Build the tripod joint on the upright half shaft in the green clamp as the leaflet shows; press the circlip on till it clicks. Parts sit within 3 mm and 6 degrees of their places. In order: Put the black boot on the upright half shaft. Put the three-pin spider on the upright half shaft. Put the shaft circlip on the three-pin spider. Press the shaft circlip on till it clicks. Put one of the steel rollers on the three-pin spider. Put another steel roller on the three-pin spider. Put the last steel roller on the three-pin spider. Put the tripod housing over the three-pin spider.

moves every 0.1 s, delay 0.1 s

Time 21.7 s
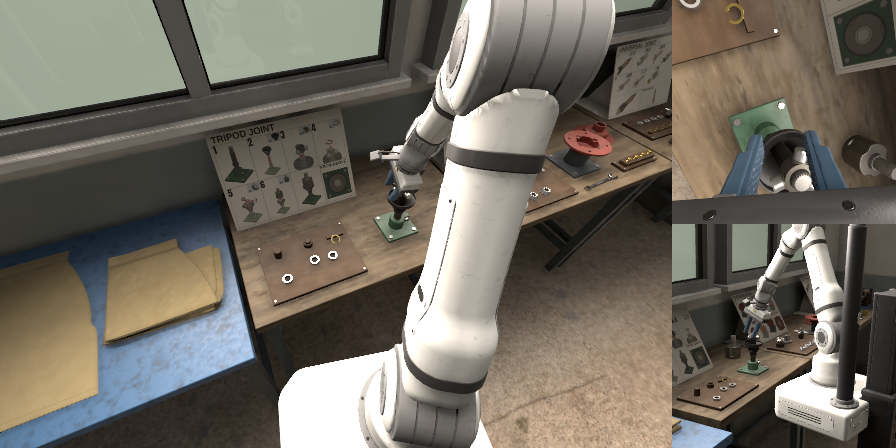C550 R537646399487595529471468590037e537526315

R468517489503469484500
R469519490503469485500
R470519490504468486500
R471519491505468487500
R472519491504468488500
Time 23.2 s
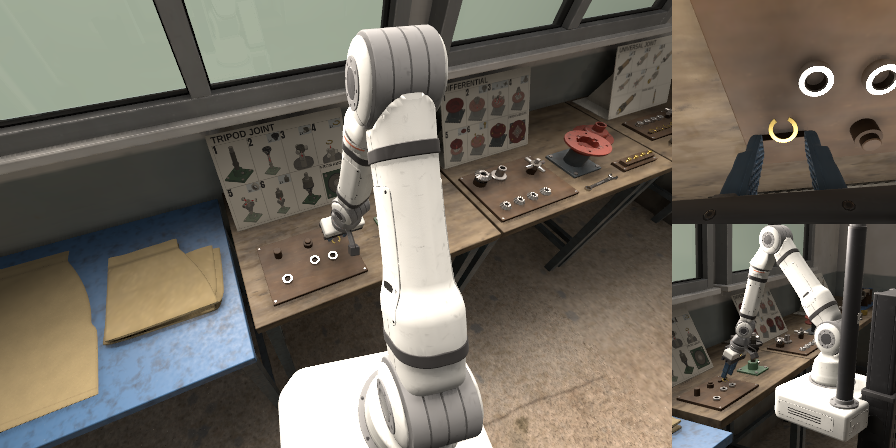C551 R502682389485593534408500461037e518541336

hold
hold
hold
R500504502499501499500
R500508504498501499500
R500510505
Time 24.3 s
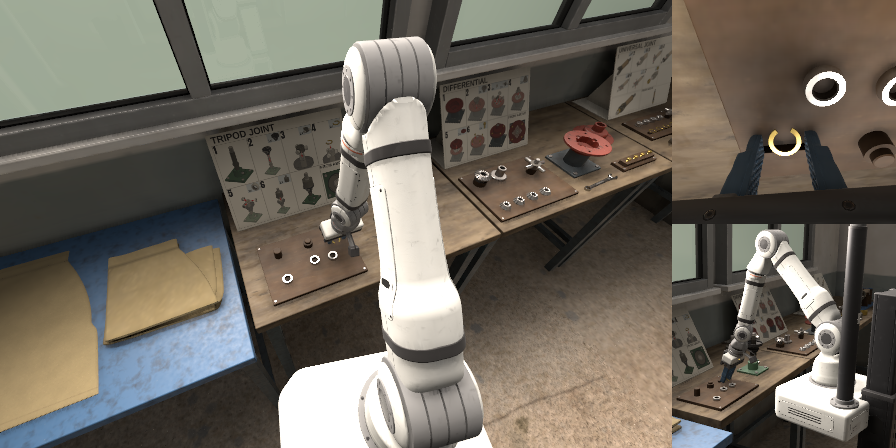C550 R502686391486593533408500461036e517544339

hold
hold
hold
hold
hold
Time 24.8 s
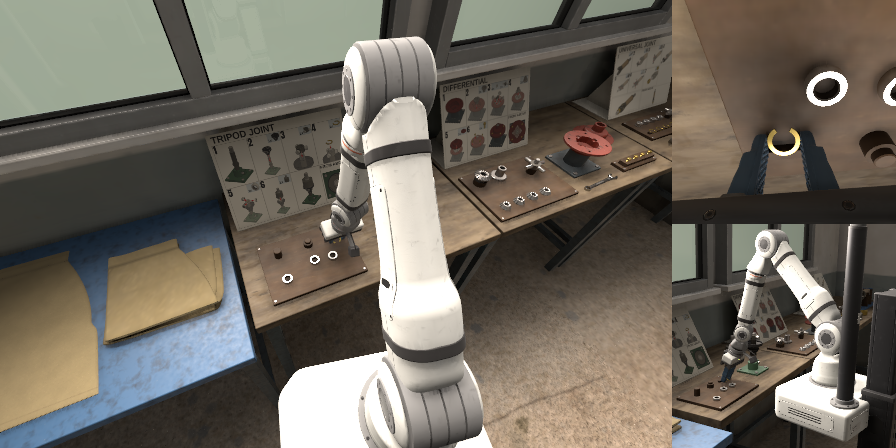C550 R503686391486593533408500462029e517544339

R499489500500501500500
R500474500501503500500
R503458501502508499500
R508449503503513499500
R513446506502519500500
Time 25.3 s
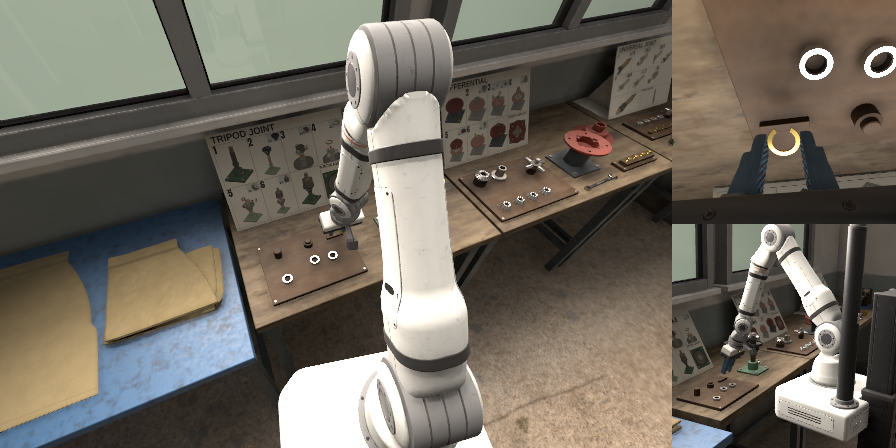C550 R504668392492592538403502474029e519534328

R518447507500524500500
R524451508498529501500
R528457510496532503500
R532465511495534504500
R534472512493534505500
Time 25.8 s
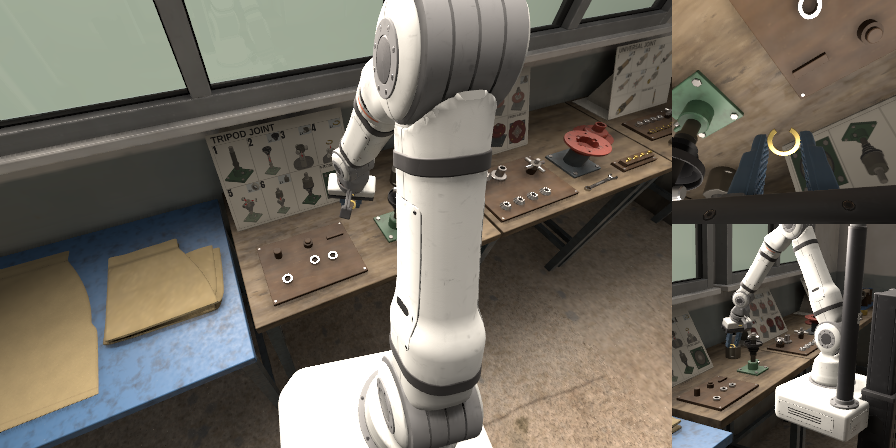C550 R516648395505594534402498521029e524525313

R538478512493533505500
R541482514493532506500
R545486515493531506500
R548489517493531507500
R548495517492531508500
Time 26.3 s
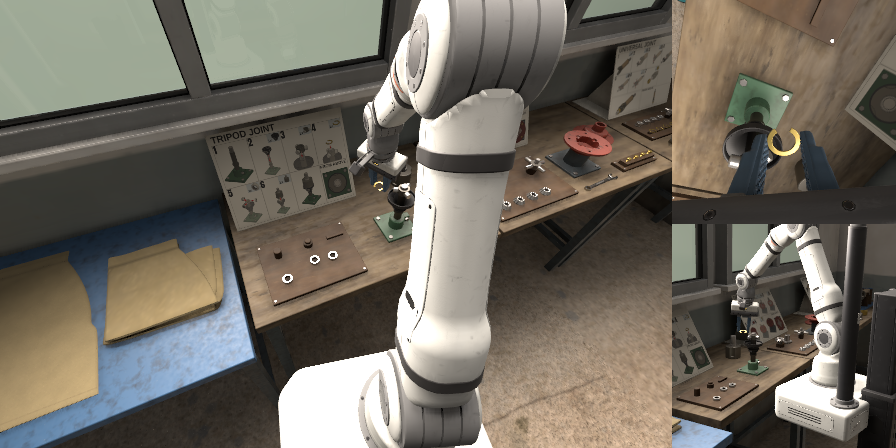C550 R537639402509598517429494571029e532526317

R543500515491530509500
R530509510490524508500
R517514505491517506500
R506512501494509503500
R502505500498504501500
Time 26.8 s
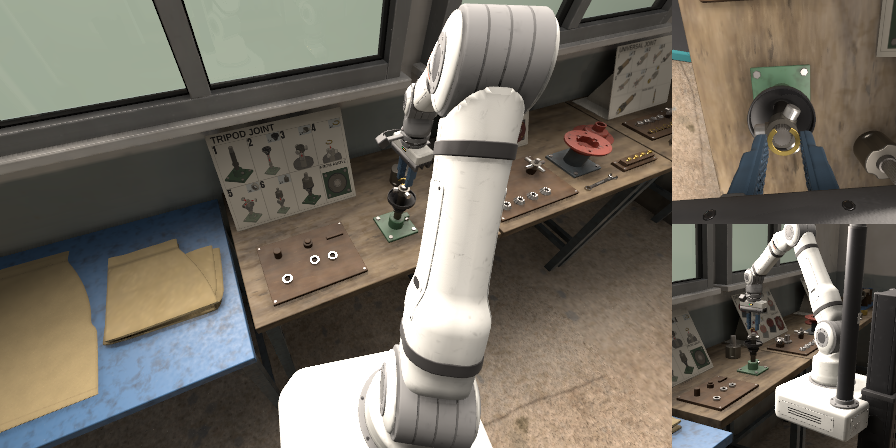C551 R551643406500600500461500592029e540534328

hold
hold
hold
R501502500500498500500
R502505500500497500500
R502507500
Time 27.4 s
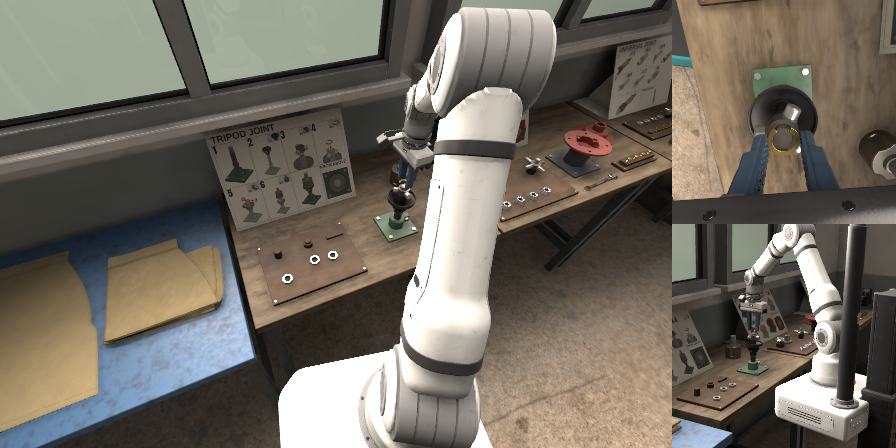C550 R551643406500600500460500592029e540534329

R501507500
R501506500
R501506500500500500510
R500504500500500500506
hold
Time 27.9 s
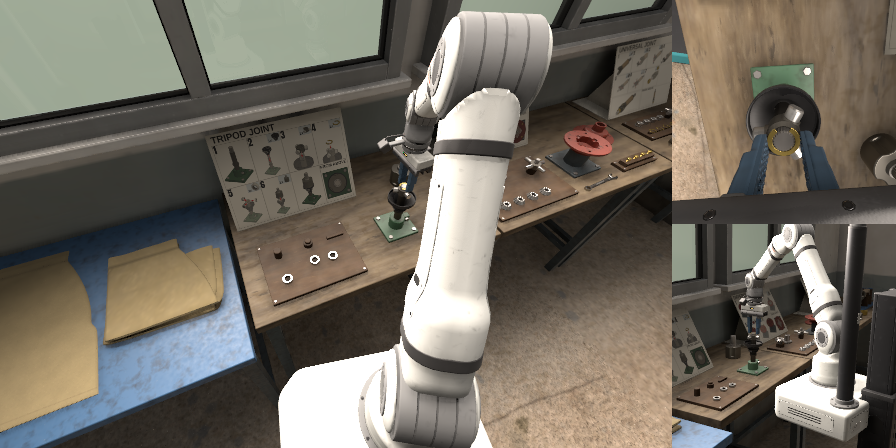C550 R552647407500600500459500591037e540535331

hold
hold
R499498499
R499496499500500500489
hold
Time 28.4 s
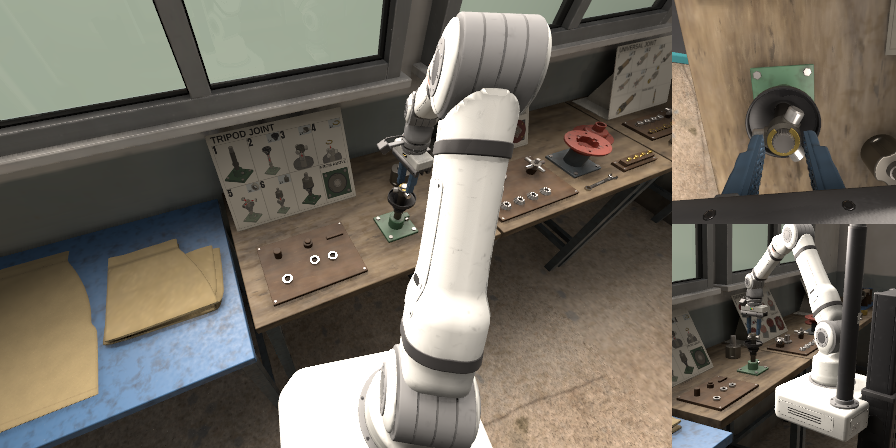C550 R551646406500600500459500591026e540535330

hold
hold
hold
R499504500
R500508500
R500511500
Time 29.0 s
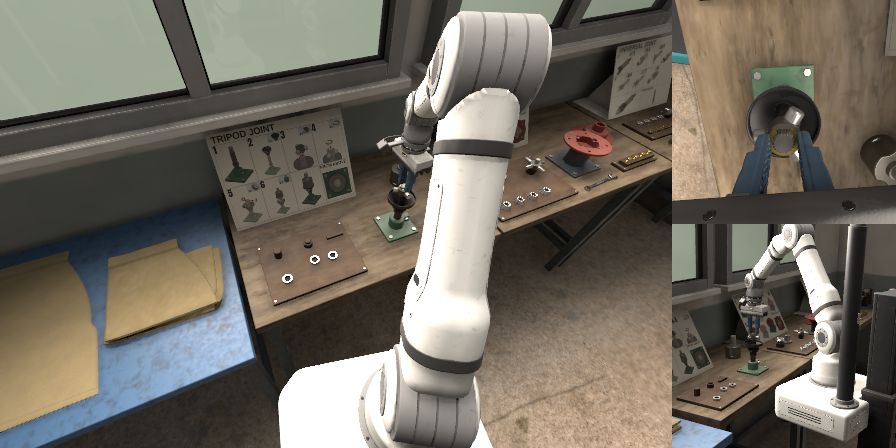C550 R551647407500600500459500591024e540535331

R500512500
R500513500
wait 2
R500506500
R500500500499500500509
R500498500
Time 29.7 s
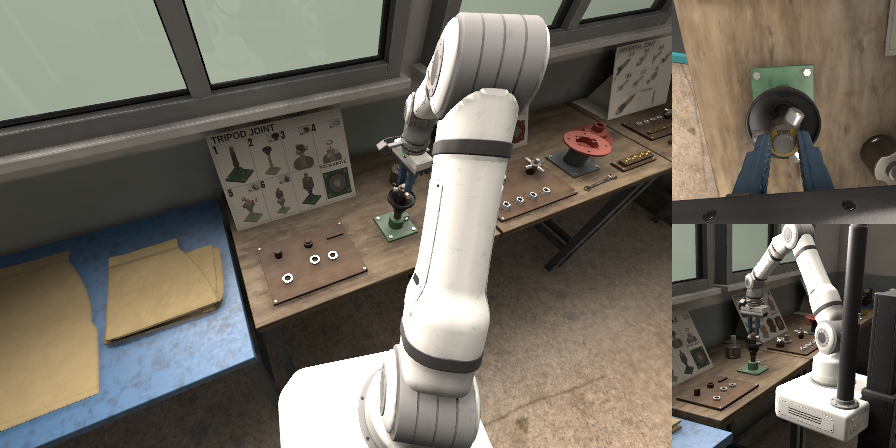C550 R551647407500600500459500591024e540535331

hold
hold
hold
R500501500
R500503499500500500468
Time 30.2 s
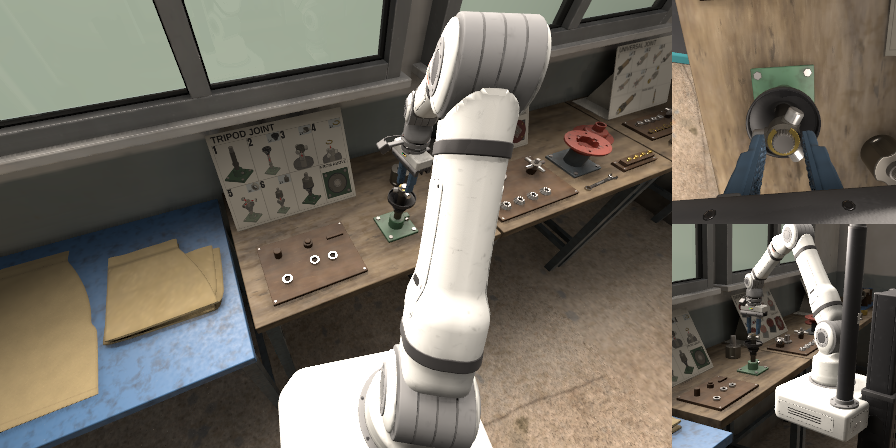C550 R551647406500600500459500591033e540535330

hold
hold
hold
R500500500
R500499500
R500497500
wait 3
R500497500501500500514
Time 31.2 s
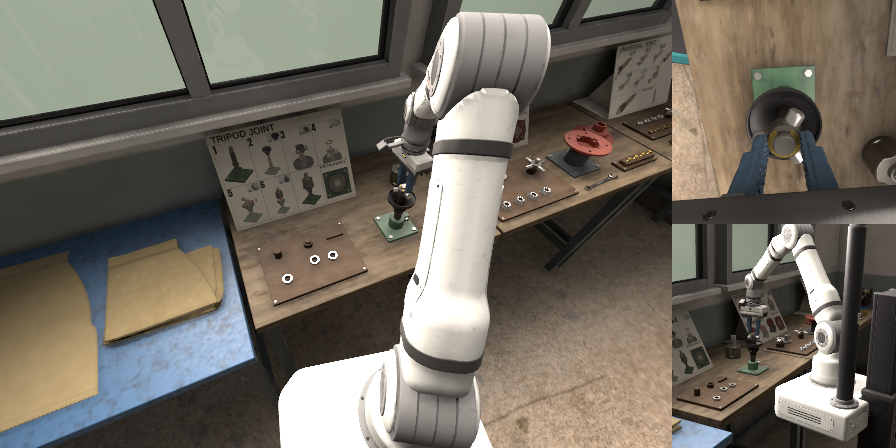C551 R551647406500600499459501591028e540535330

hold
hold
hold
hold
hold
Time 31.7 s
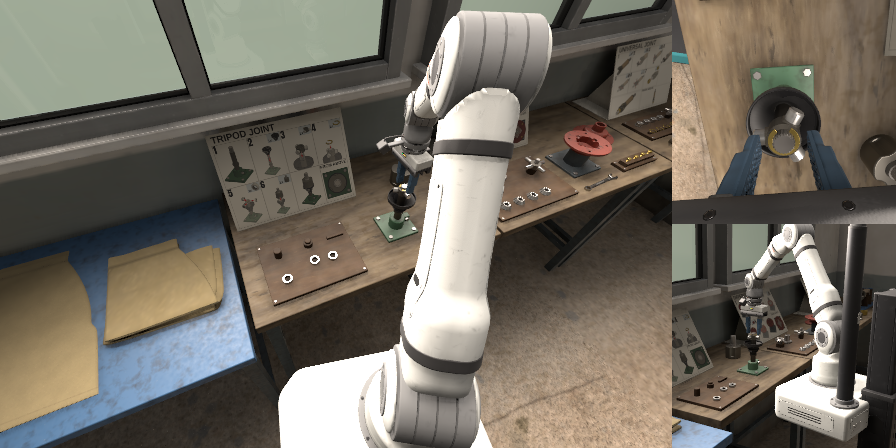C550 R551646406500600500459500591042e540535330

hold
hold
R499489500501502503500
R496479499503504507497
R488478495506509515500
R478487489507513523500
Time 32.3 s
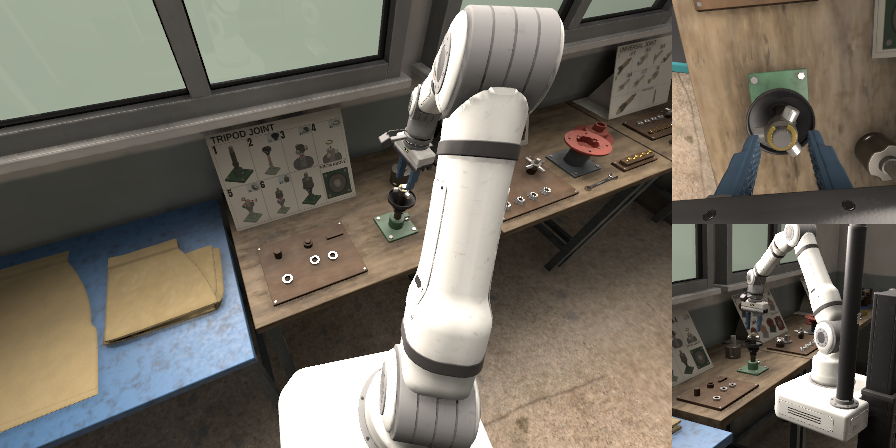C550 R548640405486599506468489594039e541532326

R469499484507516527500
R463509480505517528500
R459517476501517525500
R459522475499516522500
R459526474497516519500
